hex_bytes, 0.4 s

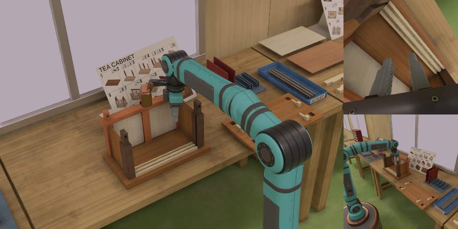R -41 1044 1400, -6 100 -3, 6 -2 -100, 25. Base. Camera 2042, -3 59 80, 100 5 0

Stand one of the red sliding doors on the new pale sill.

A223FB6D381B813AF2C4F800800800
